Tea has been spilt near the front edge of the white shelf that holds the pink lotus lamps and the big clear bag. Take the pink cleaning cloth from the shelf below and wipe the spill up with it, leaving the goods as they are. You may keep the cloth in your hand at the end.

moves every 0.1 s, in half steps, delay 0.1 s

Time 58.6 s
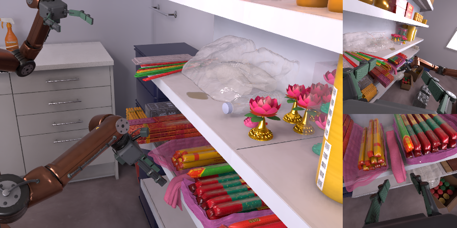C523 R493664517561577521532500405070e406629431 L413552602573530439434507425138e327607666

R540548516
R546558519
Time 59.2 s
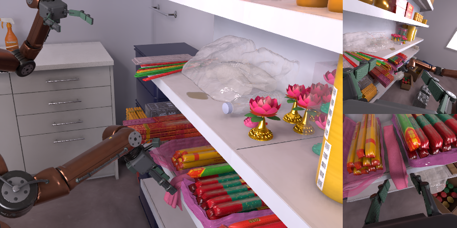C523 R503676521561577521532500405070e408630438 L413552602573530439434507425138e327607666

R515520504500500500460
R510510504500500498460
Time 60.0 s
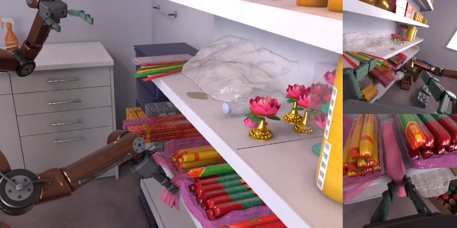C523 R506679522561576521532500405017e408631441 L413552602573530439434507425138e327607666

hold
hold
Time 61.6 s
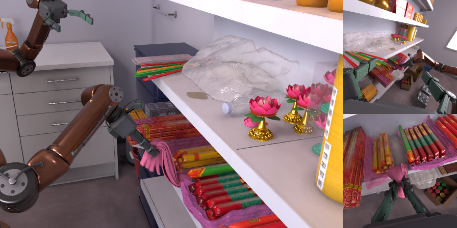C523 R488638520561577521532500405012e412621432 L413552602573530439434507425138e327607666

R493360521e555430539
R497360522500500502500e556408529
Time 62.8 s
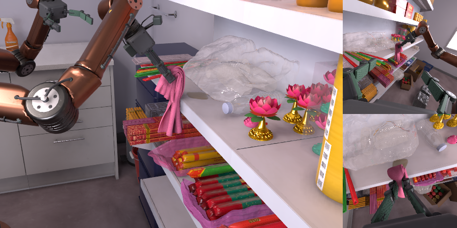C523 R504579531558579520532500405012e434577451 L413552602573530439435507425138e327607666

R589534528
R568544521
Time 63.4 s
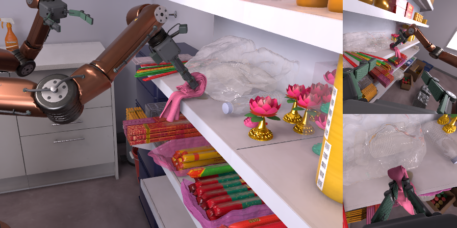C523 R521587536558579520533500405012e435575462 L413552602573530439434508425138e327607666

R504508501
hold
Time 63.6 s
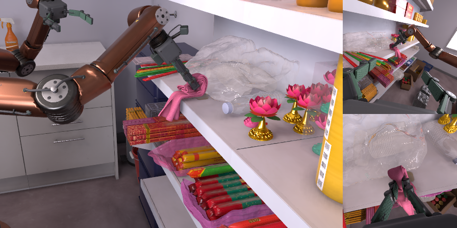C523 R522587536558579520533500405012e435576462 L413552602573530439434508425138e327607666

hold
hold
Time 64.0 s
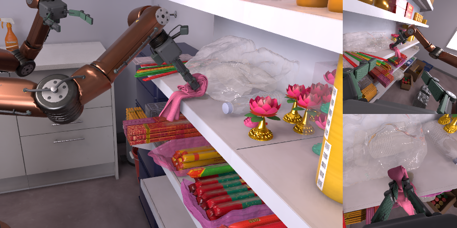C523 R522587536558579520533500405012e435576462 L413552602573530439434507425138e327607666

R524510514
R532512515
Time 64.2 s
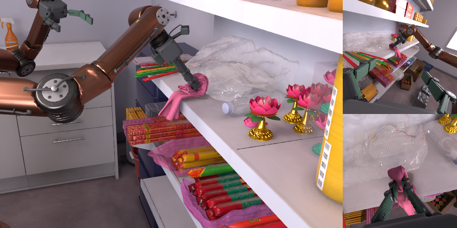C523 R523587537558579520533500405012e435575463 L413552602573530439434508425138e327607666

R532512513
R527510508
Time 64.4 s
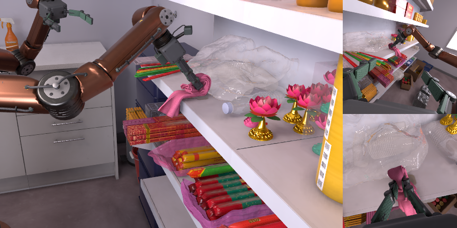C523 R525588539558579520533500405012e435574465 L413552602573530439434507425138e327607666

R518510503
R503512492
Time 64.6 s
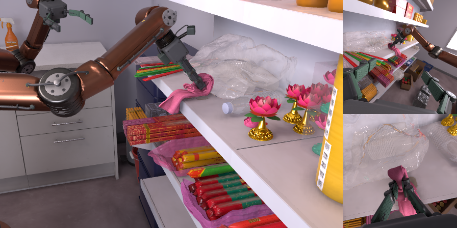C523 R527588539558579520533500405012e435573467 L413552602573530439434508425138e327607666

R493512479
R494512463
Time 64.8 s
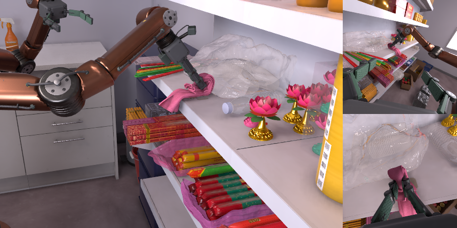C523 R527588539559579520533500405012e435573467 L413552602573530439434508425138e327607666

R500514447
R508512438
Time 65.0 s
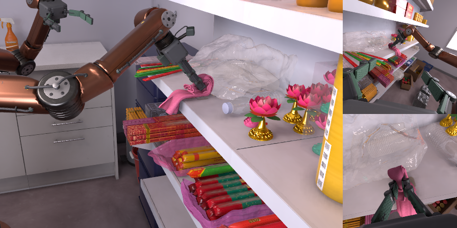C523 R527588537559578521533500406012e435574465 L413552602573530439434507425138e327607666

R512514439
R507512444
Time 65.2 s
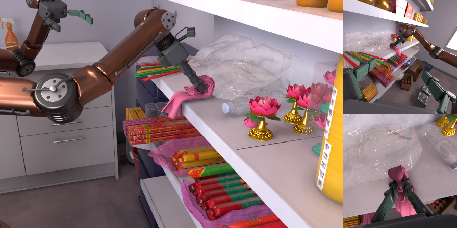C523 R527588532559578521533500406012e435575461 L413552602573530439434507425138e327607666

R496512459
R482514485
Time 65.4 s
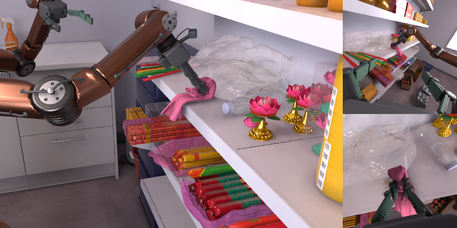C523 R528588528559578521533500406012e435575458 L413552602573530439434507425138e327607666

R473514518
R470514552
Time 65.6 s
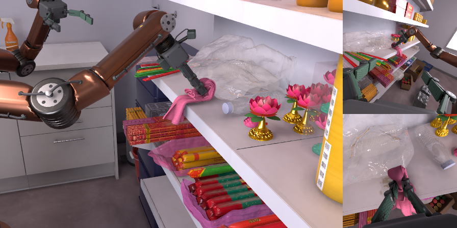C523 R527588527559578521533500406012e435576456 L413552602573530439434507425138e327607666

R468512574
R473512583499500504500
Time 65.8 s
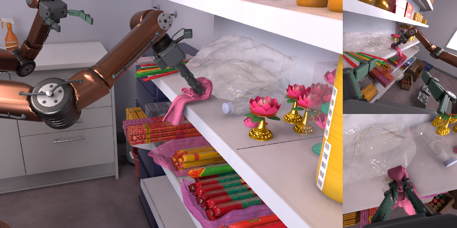C523 R524588530559578520532500405012e435576456 L413552601573530439434508425138e327607666

R484512572
R502512549
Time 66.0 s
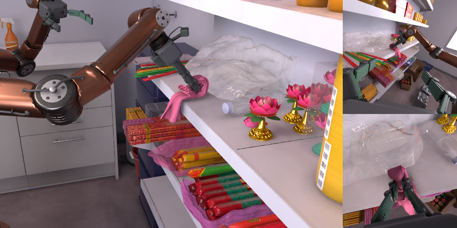C523 R522588537559578520532499405012e435576461 L413552602573530439434508425138e327607666

R517514521
R526514490
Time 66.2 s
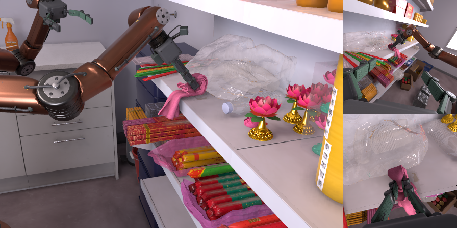C523 R522588541558579519532499405012e435574465 L413552602573530439434508425138e327607666

R530514464
R531514444
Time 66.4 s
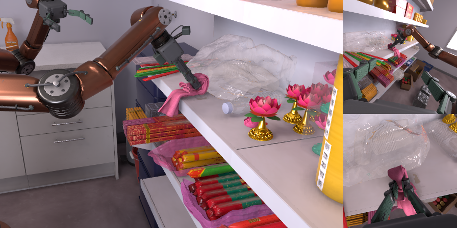C523 R524588541558579520533500405012e435574466 L412552602573530439435508425138e327607666

R526514435
R521514430
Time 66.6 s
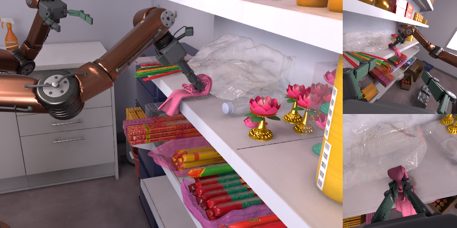C523 R526588537558579521533500406012e435574464 L412552602573530439435507425138e327607666

R512514437 L500500498
R500516451
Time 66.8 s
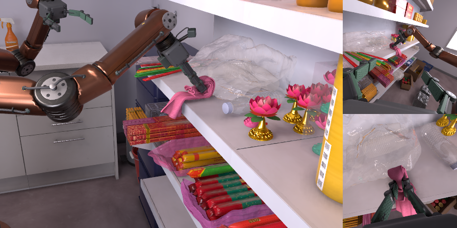C523 R528588532559578521533500406012e435574461 L413552602573530439434508425138e327607666

R485516477
R473516516
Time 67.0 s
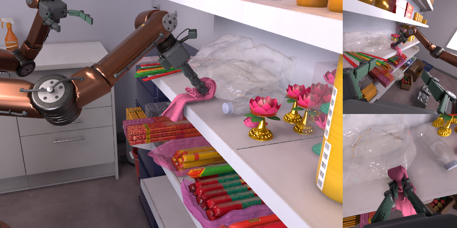C523 R528588528559578521533501406012e435575458 L413552602573530439434507425138e327607666

R472516548
R479514570
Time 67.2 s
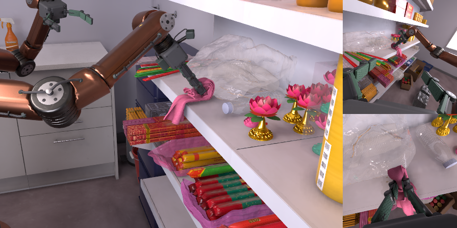C523 R526589529559578520532500405012e435575456 L413552602573530439434508425138e327607666

R495514570 L502500502
R516514553
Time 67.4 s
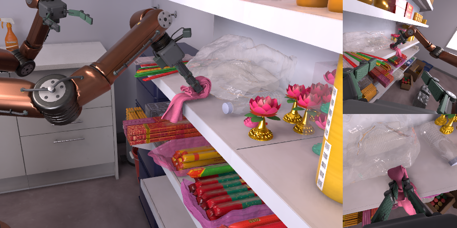C523 R524589534559578520532499405012e435575459 L412552602573530439434508425138e327607666

R530514531
R532514513
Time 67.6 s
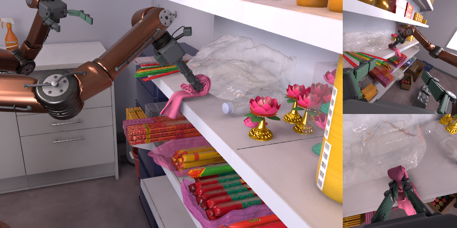C523 R525589538558579519532499405012e435573464 L413552602573530439434508425138e327607666

R528514504
R517514497
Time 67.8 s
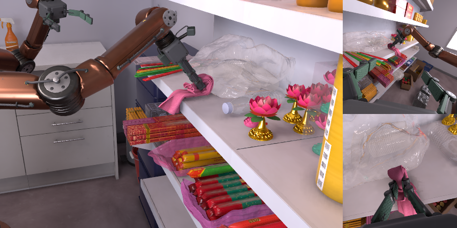C523 R527589540558579520533500405012e435572467 L412552602573530439435508425138e327607666

R506514489
R493516479
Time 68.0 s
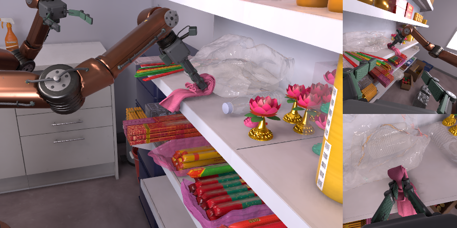C523 R528588540558579520533500405012e436571468 L412552602573530439435508425138e327607666

R490516464
R497516445 L500500498
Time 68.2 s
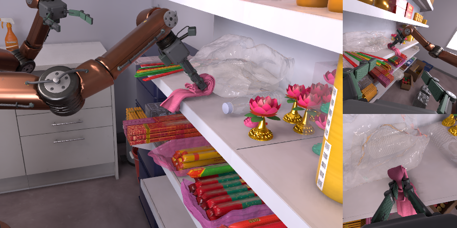C523 R528589539559578521533500406012e436572466 L413552602573530439434507425138e327607666

R503516428
R511514415
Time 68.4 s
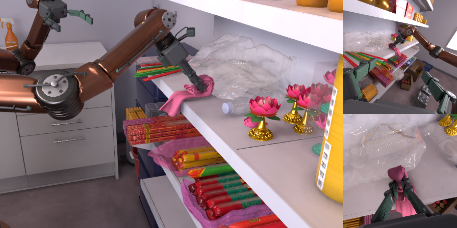C523 R527589535559578521533500406012e435573463 L413552602573530439434507425138e327607666

R513516407
R512516399
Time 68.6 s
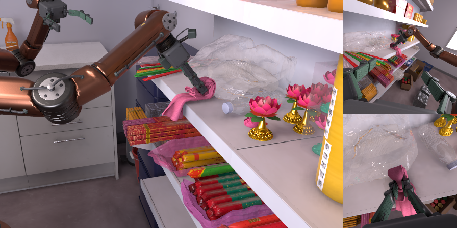C523 R528589528559578521533500405012e435574458 L412552602573530439434507425138e327607666

R507514406
R505516432
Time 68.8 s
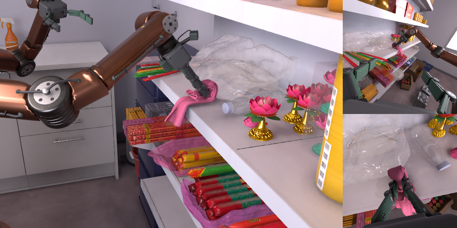C523 R529589521559578521533500406012e434574453 L412552602573530439434507425138e327607666

hold
hold
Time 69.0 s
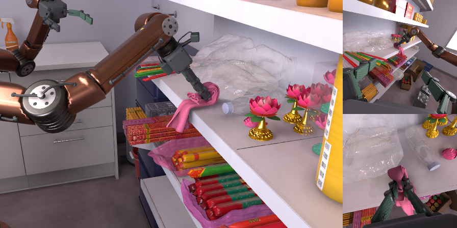C523 R529589515559578521533501406012e433575448 L412552602573530439434508425138e327607666

hold
hold
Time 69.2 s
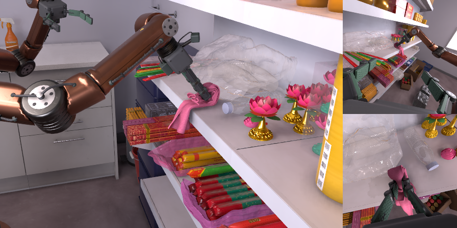C523 R529589515559578521533501406012e433575447 L412552602573530439434507425138e327607666

hold
hold
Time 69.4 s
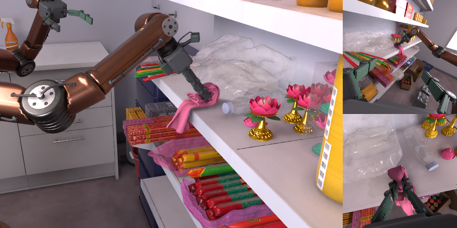C523 R529589515559578521533500405012e433575447 L412552602573530439434507425138e327607666

hold
hold
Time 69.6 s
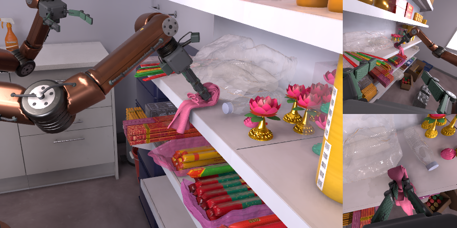C523 R529589515559578521533500406012e433575447 L412552602573530439434507425138e327607666

hold
hold
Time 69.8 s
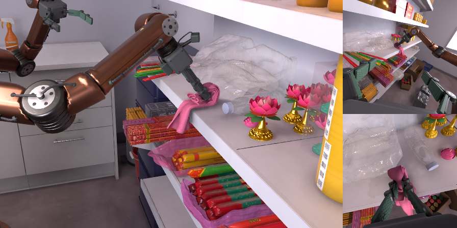C523 R529589515559578521533500405012e433575447 L412552602573530439434507425138e327607666

hold
hold
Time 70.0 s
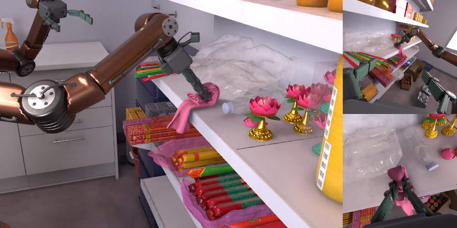C523 R529589515559578521533500405012e433575447 L412552602573530439434507425138e327607666

R491502491
R480486487
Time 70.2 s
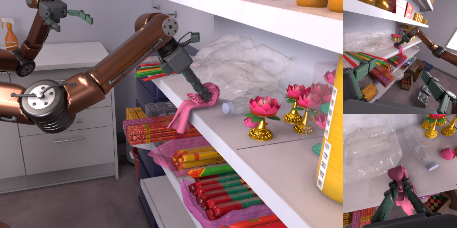C523 R529589515559578521533500405012e433575447 L412552602573530439434507425138e327607666

R462466482498502500500
R447450479
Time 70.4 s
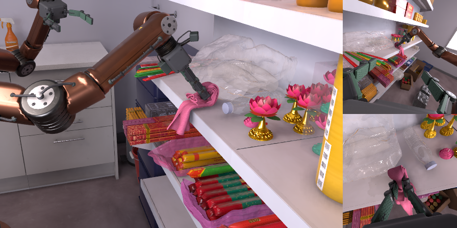C523 R528587514559579520532500405012e433575447 L413552602573530439434507425138e327607666

R425442474
R408446469500500500500
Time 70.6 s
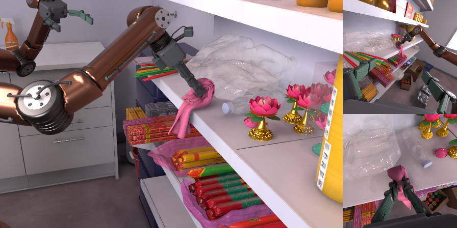C523 R523583512559578519532499405012e432574444 L413552602573530439434507425138e327607666

R392458465e476502433 L500500500
R387468462
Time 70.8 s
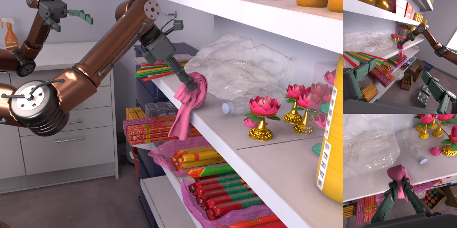C523 R515579510560578519532499405012e431573439 L413552602573530439434507425138e327607666

R387476462500500500500
R392478465
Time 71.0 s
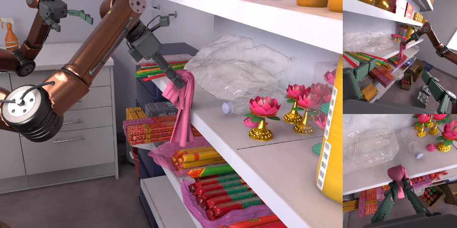C523 R506576506560577520532500405012e429573433 L413552602573530439434507425138e327607666

R406480469
R425484476
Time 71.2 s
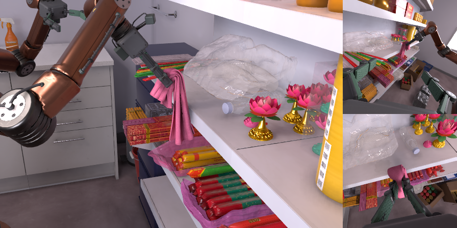C523 R497574503561577520532499405012e426573427 L413552602573530439434507425138e327607666

R454490485
R477496492
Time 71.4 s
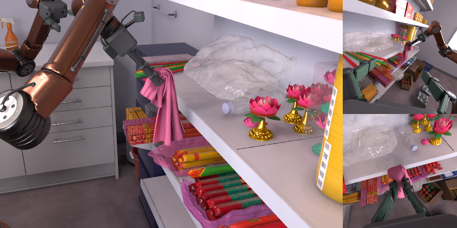C523 R491573501561577520532499405012e424573423 L413552602573530439434507425138e327607666

hold
hold
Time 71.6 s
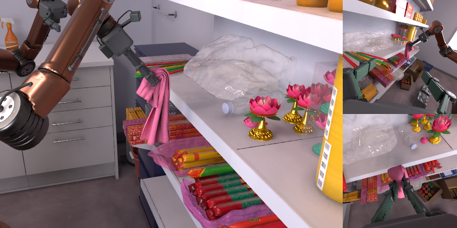C523 R490573501560577520532499405012e424572422 L413552602573530439434507425138e327607666

hold
hold
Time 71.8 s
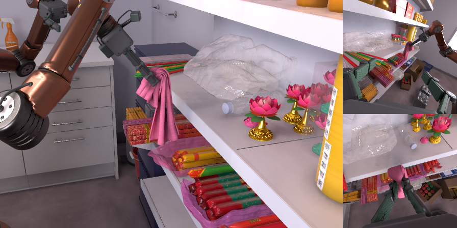C523 R490573501560578520532499405012e424572422 L413552602573530439434507425138e327607666

hold
hold
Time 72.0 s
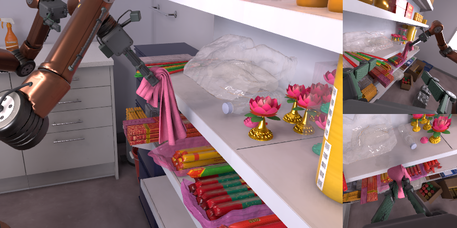C523 R489573501560578520532499405012e424572422 L413552602573530439434507425138e327607666

hold
hold
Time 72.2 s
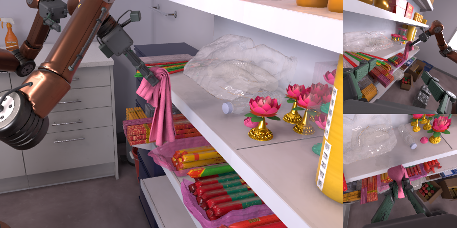C523 R490573501560578520532499405012e424572422 L413552602573530439434507425138e327607666

hold
hold
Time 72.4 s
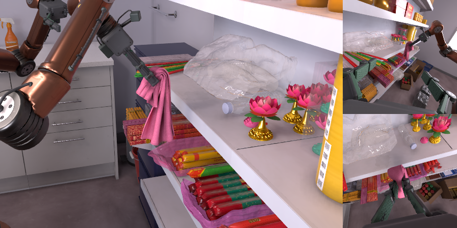C523 R490573501560578520532499405012e424572422 L413552602573530439434507425138e327607666

hold
hold
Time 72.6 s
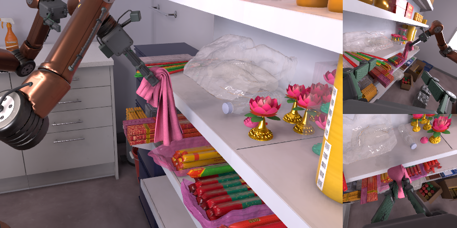C523 R490573501560578520532499405012e424572422 L413552602573530439434507425138e327607666

hold
hold
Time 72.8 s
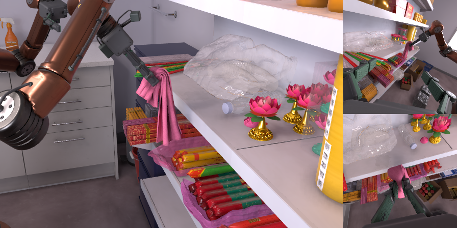C523 R490573501560578520532499405012e424572422 L413552602573530439434507425138e327607666

hold
hold
